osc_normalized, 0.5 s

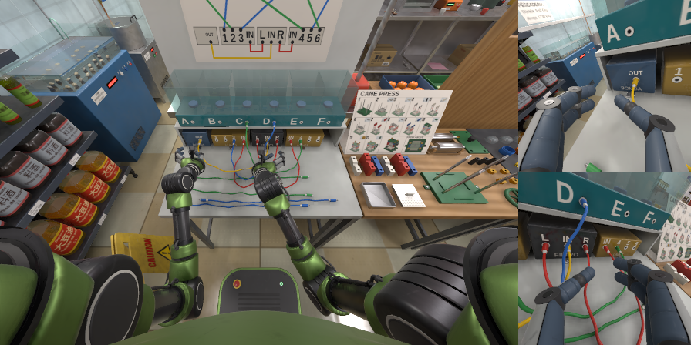R 592 -72 933, 84 -46 -28, -34 -86 38, 26, tips 0 -22 146, 12 21 147, -12 21 147. L 618 316 931, 84 48 -25, 37 -85 -38, 26, tips 0 23 146, 12 -21 147, -12 -21 147. Base. Head 0 55. Camera 105 1 1503, 57 0 -82, 0 -100 0

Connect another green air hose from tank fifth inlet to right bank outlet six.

[-0.115, -0.378, -0.072, 0.063, 0.047, -0.578, 0.58, 0.000, 0.000, 0.000, 0.000, 0.000, 0.000, 0.000, 0.000, 0.000, -0.208, 0.072, -0.028, -0.048, 0.044, 0.558, 0.58, 0.000, 0.000, 0.000, 0.000, 0.000, 0.000, 0.000, 0.000, 0.000, 0.000, 0.000, 0.000, 0.000, 0.000]
